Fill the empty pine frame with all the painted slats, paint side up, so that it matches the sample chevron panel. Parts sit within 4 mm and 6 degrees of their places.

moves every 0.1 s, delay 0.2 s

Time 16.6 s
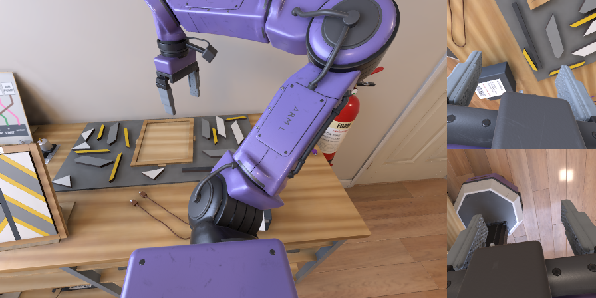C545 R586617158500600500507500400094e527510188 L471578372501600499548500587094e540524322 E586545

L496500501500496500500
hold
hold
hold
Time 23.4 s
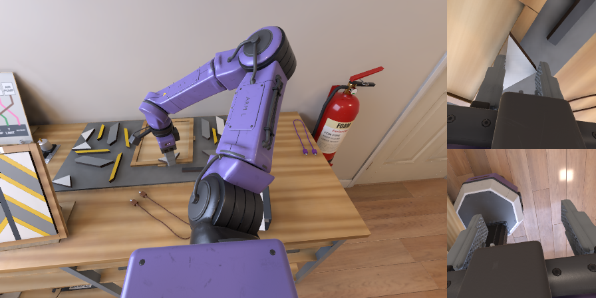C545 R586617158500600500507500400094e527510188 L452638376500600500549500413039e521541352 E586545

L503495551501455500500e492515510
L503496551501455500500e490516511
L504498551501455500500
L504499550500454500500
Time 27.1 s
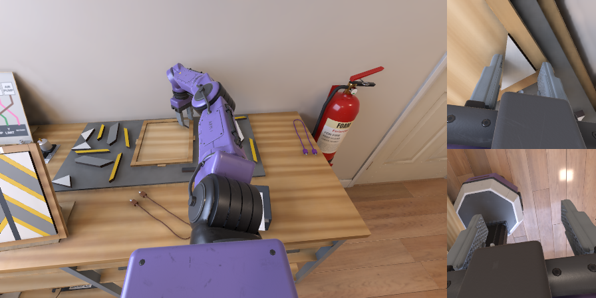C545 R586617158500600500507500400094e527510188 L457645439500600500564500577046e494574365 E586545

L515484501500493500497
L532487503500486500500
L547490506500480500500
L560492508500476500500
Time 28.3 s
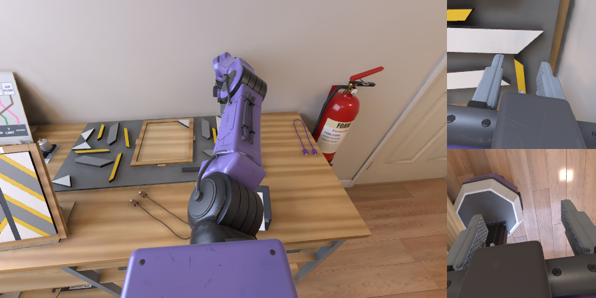C545 R586617158500600500507500400094e527510188 L504637445499600500503500600043e512564363 E586545

L528505504500487499500
L514503502500493499500
hold
hold
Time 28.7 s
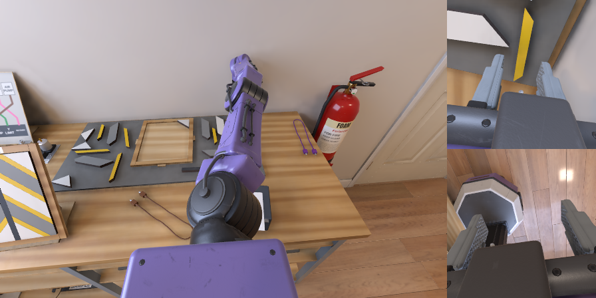C545 R586617158500600500507500400094e527510188 L518639446500600500481500598043e514571363 E586545

hold
L500506500500500500481
L500512501
L500515501
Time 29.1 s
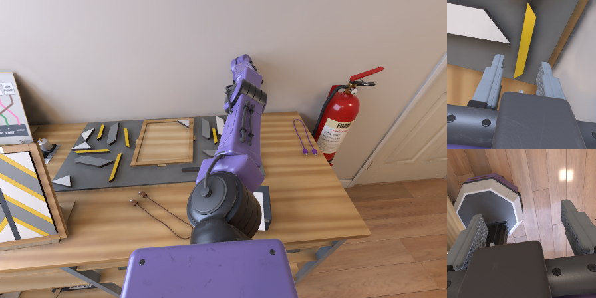C545 R586617158500600500507500400094e527510188 L519640447500600500480500598043e514572364 E586545

L500514501
L500510500
L500507500
L500504500
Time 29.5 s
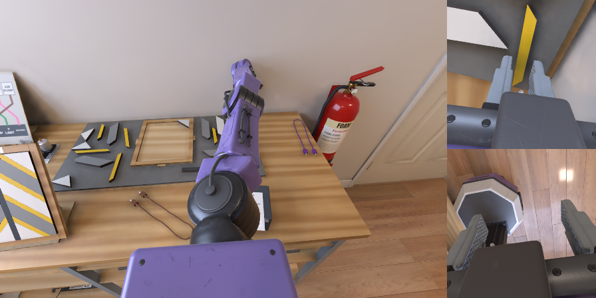C545 R586617158500600500507500400094e527510188 L519645447500600500480500598024e513576364 E586545

hold
L500501500
hold
L500500500500500500485
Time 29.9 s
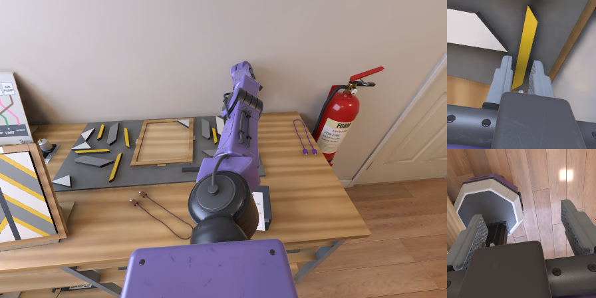C545 R586617158500600500507500400094e527510188 L519646447500600500480500598024e512578364 E586545

hold
hold
hold
hold
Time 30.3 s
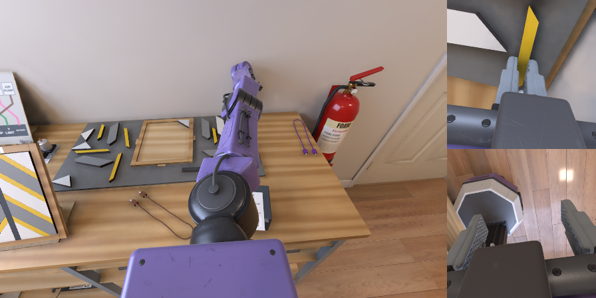C545 R586617158500600500507500400094e527510188 L519646447500600500480500598012e512579364 E586545

hold
L500496500
L500492500
L500487500
L499484499500501500500
L493483497500503500500
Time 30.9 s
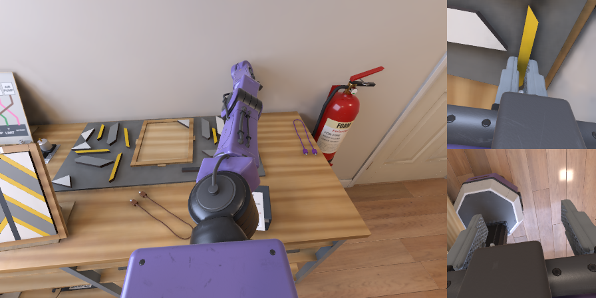C545 R586617158500600500507500400094e527510188 L519645447500600500480500598012e512578364 E586545

L484483495500507500500e510471495
L467486491500514500500
L451489487500520500500
L439491483500524500500
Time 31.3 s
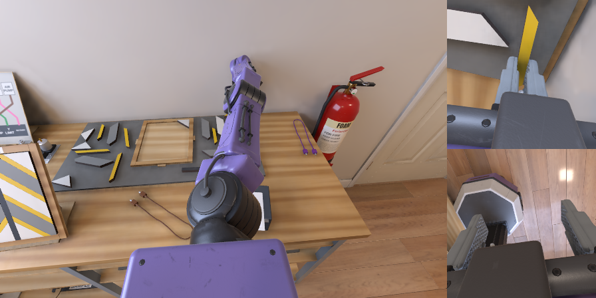C545 R586617158500600500507500400094e527510188 L517640446500600500483500599012e514571364 E586545

L433492481500526500500
L431494481500527501500
L431497481500528501500
L432500481500528501500
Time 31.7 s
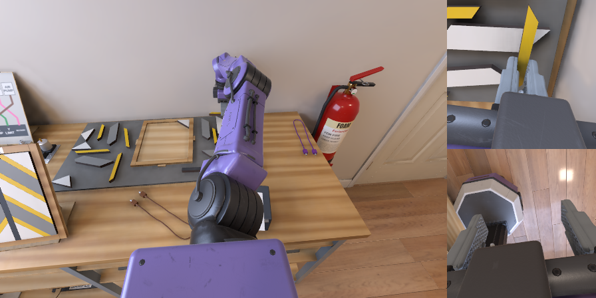C545 R586617158500600500507500400094e527510188 L498636442501600500509500600012e514560362 E586545

L432503481500528501500
L436506482500526501500e481507504
L442508484500524501500e482512505
L456508488500519501500e488515505
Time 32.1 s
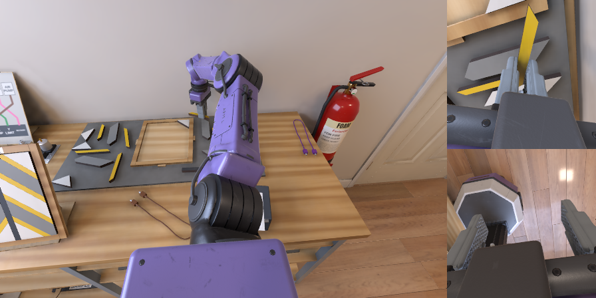C545 R586617158500600500507500400094e527510188 L474636435501600500542500591012e507557362 E586545

L470506492500513500500e492514504
L484503496500507500500e496509502
hold
hold
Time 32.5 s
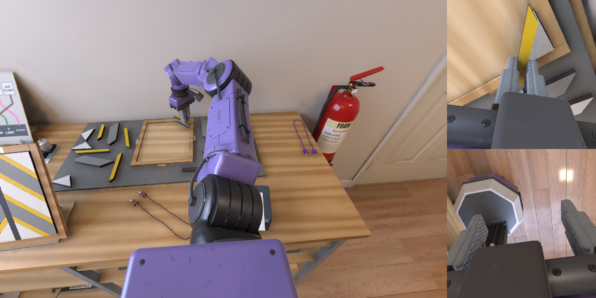C545 R586617158500600500507500400094e527510188 L458638431501600500563500578012e502561363 E586545

hold
L501505500
L501509499
L501511499
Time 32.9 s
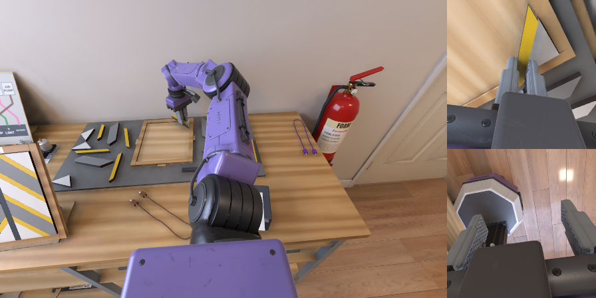C545 R586617158500600500507500400094e527510188 L456639430500600500565500576012e502562363 E586545

L500509499
L500507500
L500506500
L500505500
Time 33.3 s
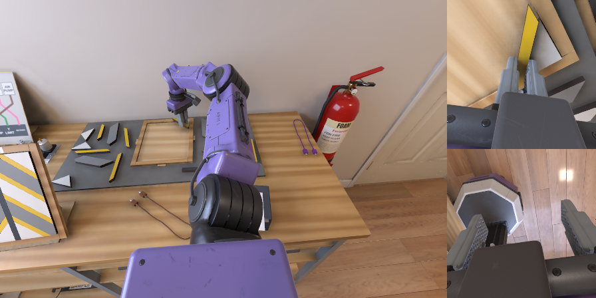C545 R586617158500600500507500400094e527510188 L456642430500600500564500577012e501563364 E586545

L500505500
L501503501
L502502502
hold
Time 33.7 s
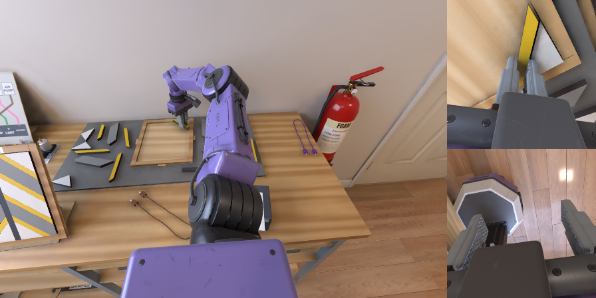C545 R586617158500600500507500400094e527510188 L456644430500600500564500576012e501564364 E586545

L501500502
hold
hold
hold
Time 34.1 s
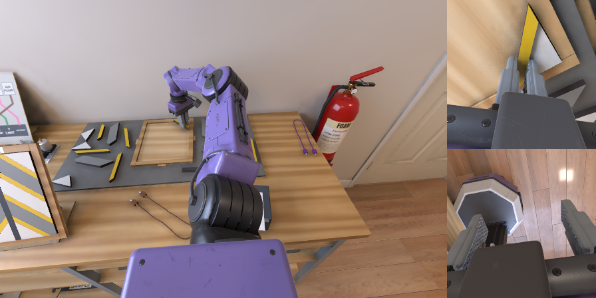C545 R586617158500600500507500400094e527510188 L456644431500600500564500576012e501564364 E586545

hold
L500501500500500500507
hold
hold
hold
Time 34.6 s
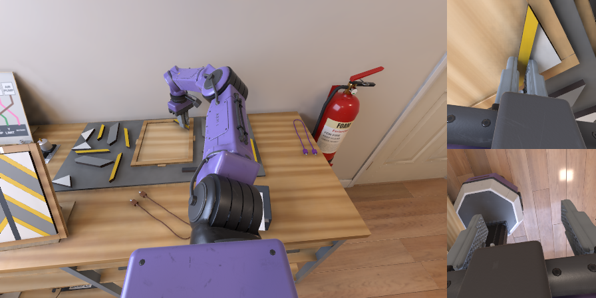C545 R586617158500600500507500400094e527510188 L456644431500600500564500577012e501565364 E586545

L500500500
L500496500
L500491500
L503485497500505500500
L507484493500511500540
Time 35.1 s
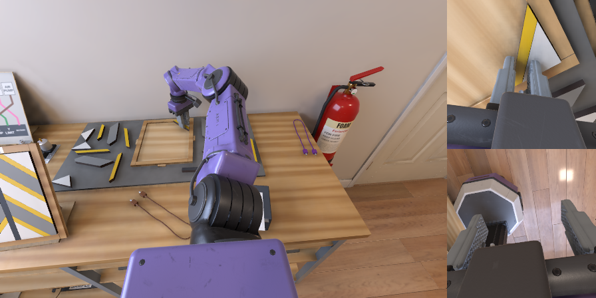C545 R586617158500600500507500400094e527510188 L456644431500600500564500577019e501565364 E586545

L514488486500523500540
L520495480500534500533
L525497475500542500500
L528495473500546500500
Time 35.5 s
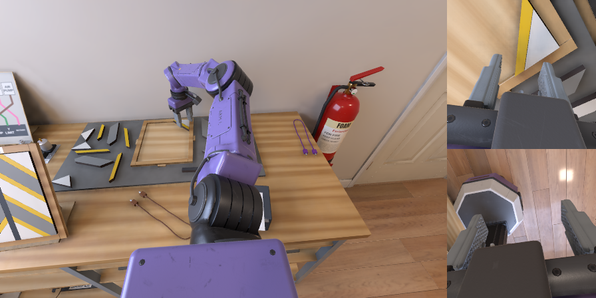C545 R586617158500600500507500400094e527510188 L458639429500600500573500568059e504560363 E586545

L528493472499547500500
L529493471499547500500
L529494471499547500500e526476482
L529496471499547500500
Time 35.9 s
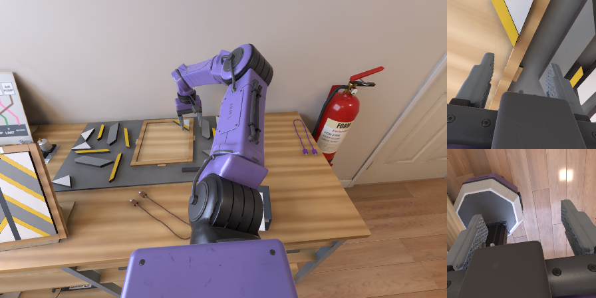C545 R586617158500600500507500400094e527510188 L467638420500600501597500522066e514549358 E586545

L529498471499547500500
L529499471500547500500
L528500471500547500500
L528501471500546500500e514481479
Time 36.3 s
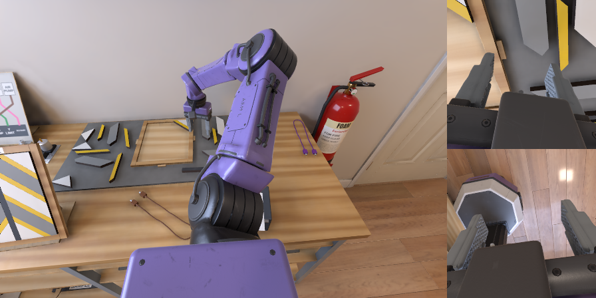C545 R586617158500600500507500400094e527510188 L477637410500600500594500466066e522541351 E586545

L528504472499546500500e513484479
L529505472499546500500e511484480
L527506474499544500500e507485481
L524506476499541500500e504486484
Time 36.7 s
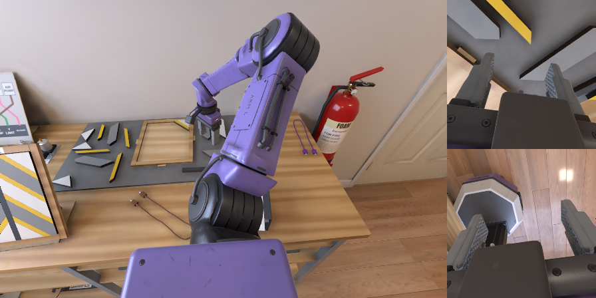C545 R586617158500600500507500400094e527510188 L487637400500600501562500421066e527534344 E586545

L518506481500531500500e502490488
L512504487500521500500
L506502493500511500500
hold
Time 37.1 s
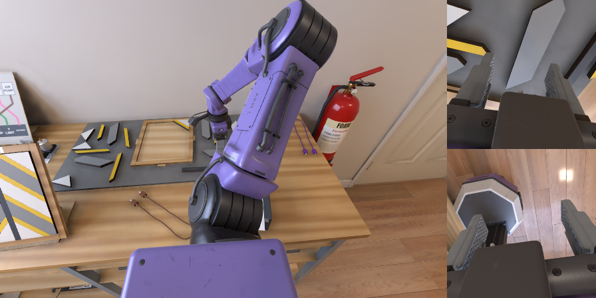C545 R586617158500600500507500400094e527510188 L496639391500600500517500401066e529529338 E586545

hold
hold
L500506501500500500480
L500512501
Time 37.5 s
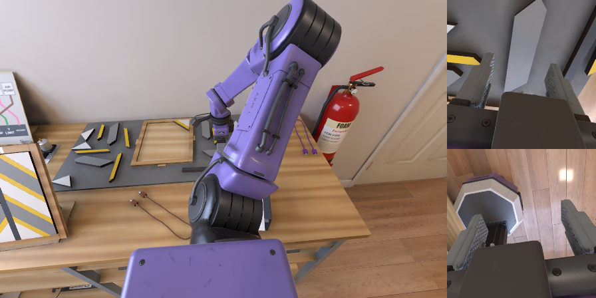C545 R586617158500600500507500400094e527510188 L497640390500600500507500400066e529528336 E586545

L500515500
L500514500
L500510500
L500508500
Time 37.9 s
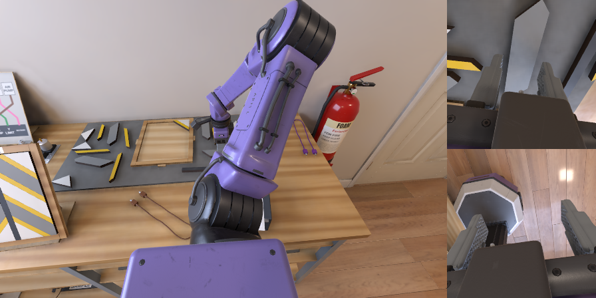C545 R586617158500600500507500400094e527510188 L497643390500600500507500400046e529529338 E586545

hold
L500503500
hold
hold
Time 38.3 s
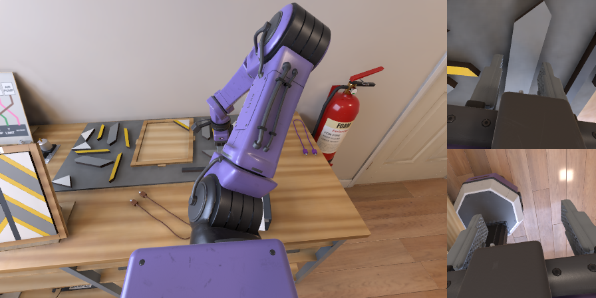C545 R586617158500600500507500400094e527510188 L497646390500600500507500400046e528530340 E586545

hold
L500500499500500500485
hold
L500499500
hold
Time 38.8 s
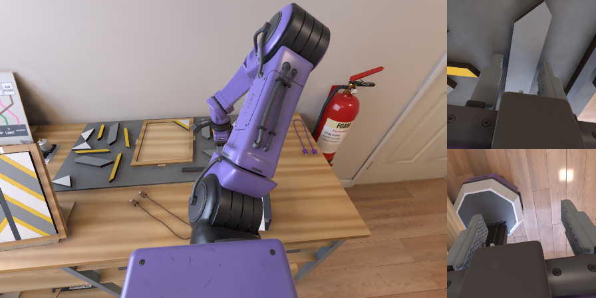C545 R586617158500600500507500400094e527510188 L497646390500600500507500400044e528531340 E586545

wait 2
L500497500
L500493500
L500487500
L499483500500499500500
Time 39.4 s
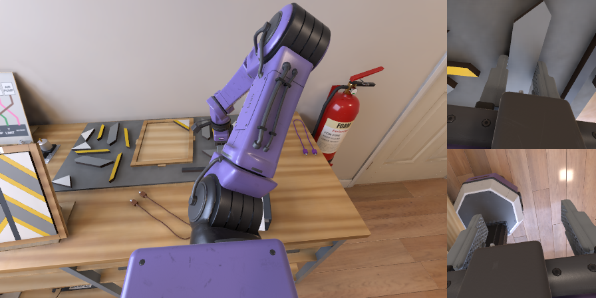C545 R586617158500600500507500400094e527510188 L497646390500600500507500400033e528530340 E586545

L497482502500495500500
L492484505500489500500
L485489512500477500500e501506506
L477495518500466500500e499513514
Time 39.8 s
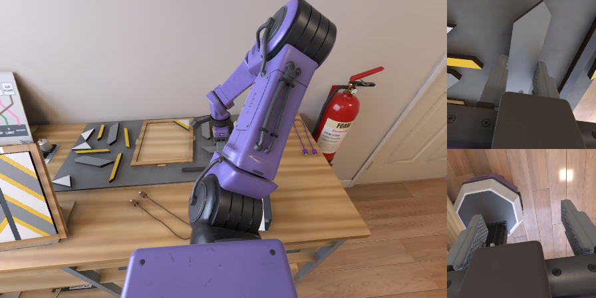C545 R586617158500600500507500400094e527510188 L497641390499600500509500400033e529528338 E586545

L472496523500458500500e496517519
L469495524500455499500e492518520
L468493525500454500500
L468493524500453500500
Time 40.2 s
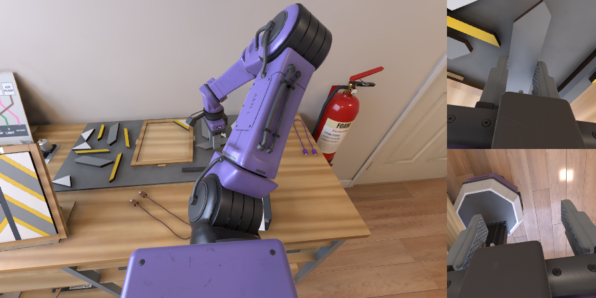C545 R586617158500600500507500400094e527510188 L490638395500600500542500409033e528531341 E586545

L468495525500453500500
L467496525500453500500
L467498526500453500500
L467499525501453500500
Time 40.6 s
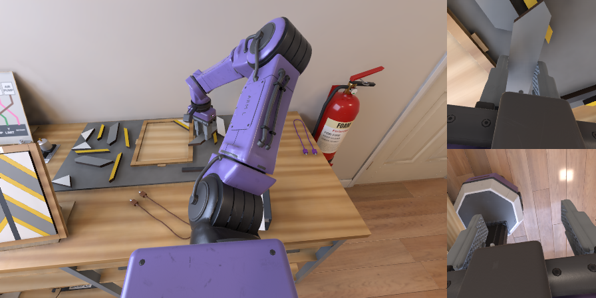C545 R586617158500600500507500400094e527510188 L479636404500600499584500446033e524537348 E586545

L468501525501453500500
L468502525501454501500e479525518
L468503525500454501500e477528518
L468505525500454500500
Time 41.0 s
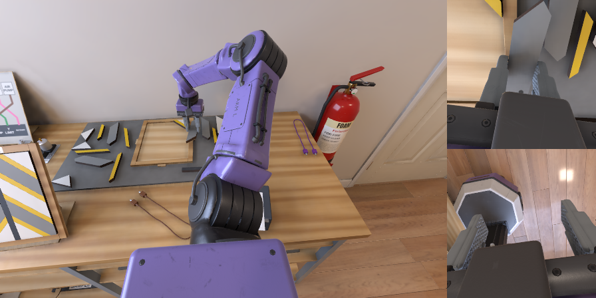C545 R586617158500600500507500400094e527510188 L468635413501600500600499500033e516544355 E586545

L470506523501456500500
L473507521501459500500
L479506516501469500500
L486504511501479500500
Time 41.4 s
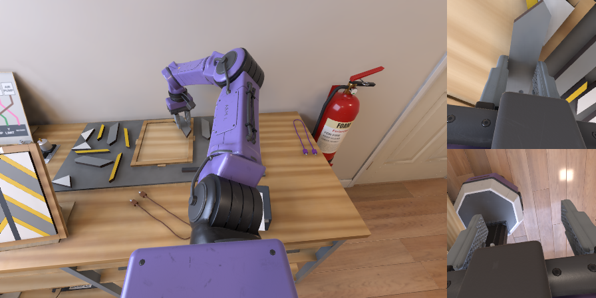C545 R586617158500600500507500400094e527510188 L457637422501600499585500553033e507554361 E586545

L493502506501489500500
hold
hold
hold
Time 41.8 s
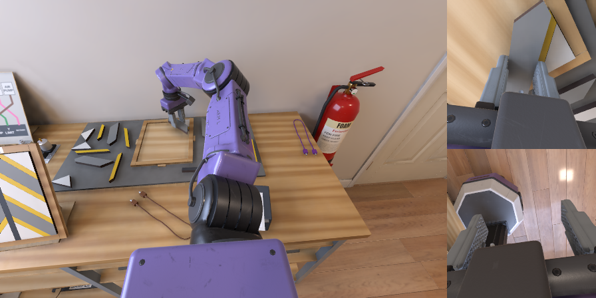C545 R586617158500600500507500400094e527510188 L451639426501600500565500576033e501561363 E586545

L500504500
L501509499
L501511499
L500510499
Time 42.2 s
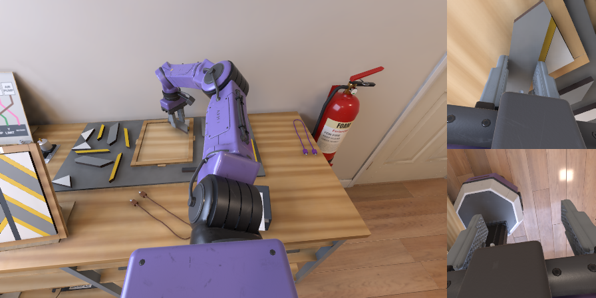C545 R586617158500600500507500400094e527510188 L451639427501600500564499576033e501561363 E586545

L500507500
L500506500
L500504500
L500504500
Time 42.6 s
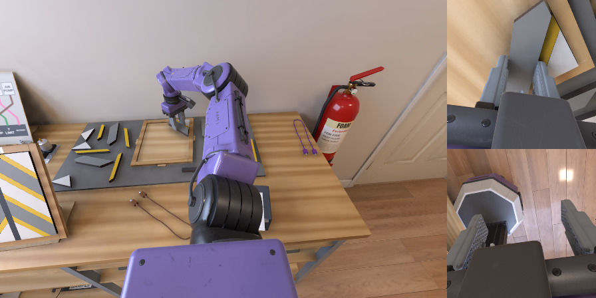C545 R586617158500600500507500400094e527510188 L451643426501600500565499576033e501562363 E586545

L501503501
L502502502
hold
L501500502
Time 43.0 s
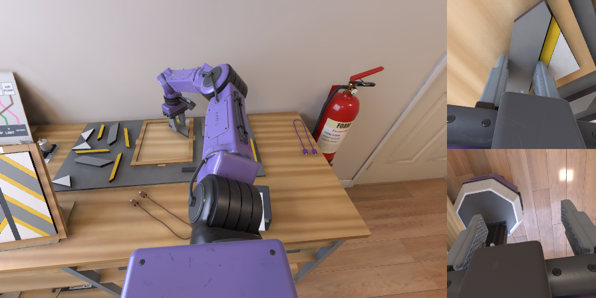C545 R586617158500600500507500400094e527510188 L451644427500600500565500576033e500563364 E586545

hold
hold
hold
L500500500500500500507
hold
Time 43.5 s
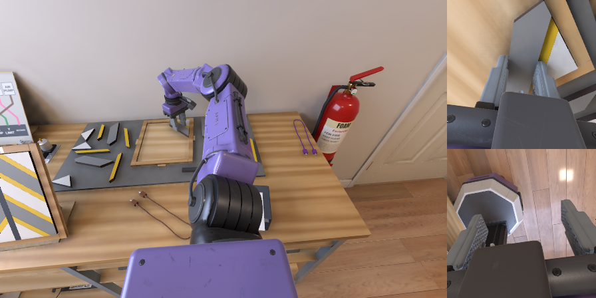C545 R586617158500600500507500400094e527510188 L452644427500600500564500576033e500563364 E586545

hold
hold
L500498500
L500493500
L497488497500501500500
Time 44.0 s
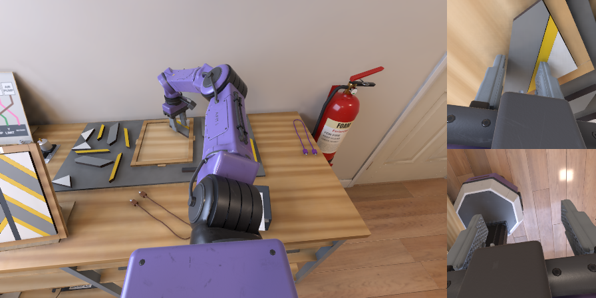C545 R586617158500600500507500400094e527510188 L452644427500600500564500576040e500563364 E586545

L493484492500503500500
L484486482500507500504
L472491470500512500500e506497499
L462494460500516500500
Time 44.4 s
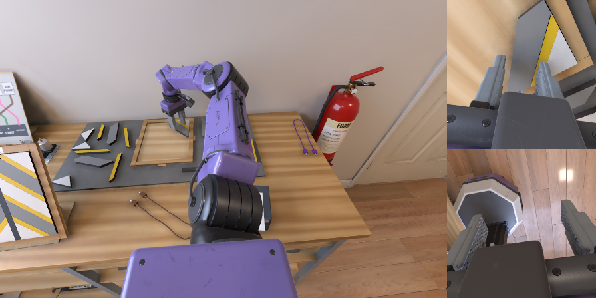C545 R586617158500600500507500400094e527510188 L450640426500600500566499575040e501561363 E586545

L456493454500518500500
L455493452500519500500e496507502
L454494450499520500500e492513503
L453496450499520501500e490520504
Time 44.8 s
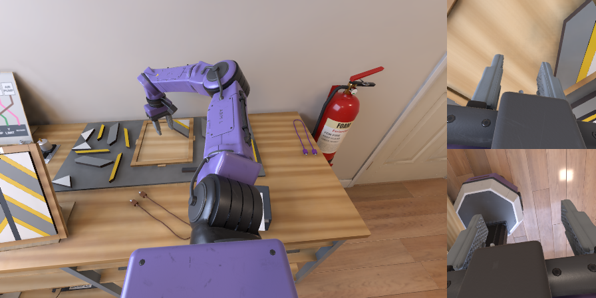C545 R586617158500600500507500400094e527510188 L437638412501600500579499561044e502560363 E586545

L453499450499520500500e484526504
L453501450500519500500e481533504
L453503450500519500500e476534502
L454505452500519501500
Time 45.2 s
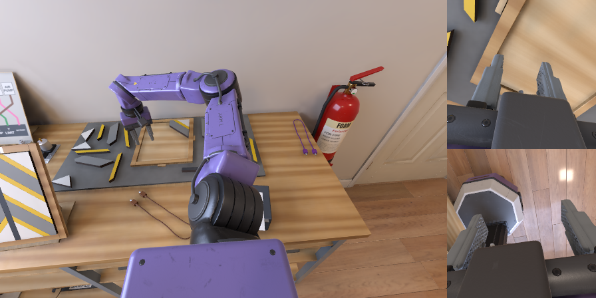C545 R586617158500600500507500400094e527510188 L421636395501600500591499541044e498566364 E586545

L457507455500518501500
L464507462500515500500
L475506473500511500500
L485504484
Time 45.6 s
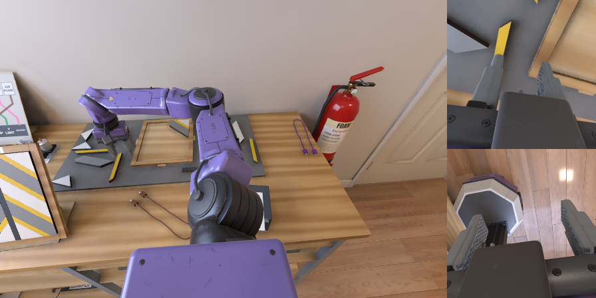C545 R586617158500600500507500400094e527510188 L405638379500600500598500519044e489577364 E586545

L493502493500503501500
L498501497
hold
hold
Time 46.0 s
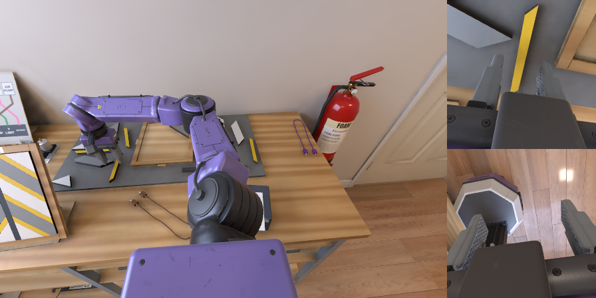C545 R586617158500600500507500400094e527510188 L400640373500600500599500511044e483582363 E586545

hold
L500506500500500500480
L501511499
L501515499
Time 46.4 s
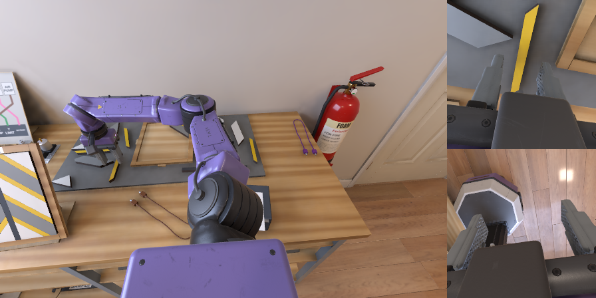C545 R586617158500600500507500400094e527510188 L400640373500600500599500511040e484582363 E586545

L500514500
L500511500
L500507500
L500504500
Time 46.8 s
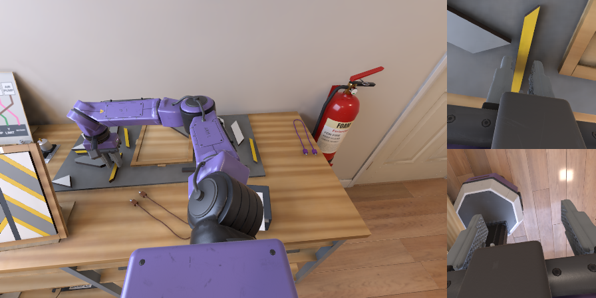C545 R586617158500600500507500400094e527510188 L400644373500600500599500511024e484582363 E586545

L500502500
hold
hold
L500500500500500500486
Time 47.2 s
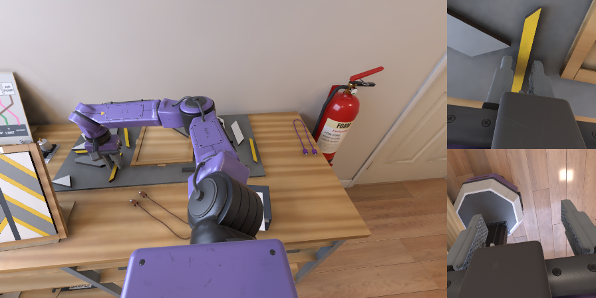C545 R586617158500600500507500400094e527510188 L400646373500600500599500511024e483583363 E586545

hold
hold
L500500500500500500497
hold
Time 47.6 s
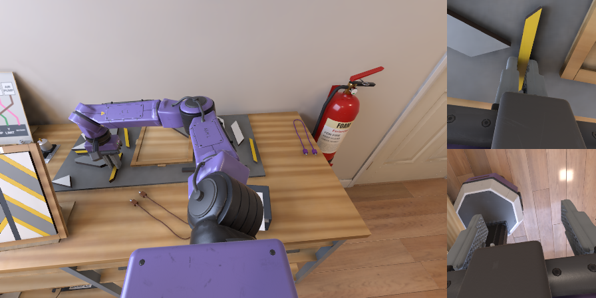C545 R586617158500600500507500400094e527510188 L400646373500600500599500511012e483583363 E586545

hold
L500496500
L500493500
L500487500
L501483501
L505482505500498500500
L512483511500494499500
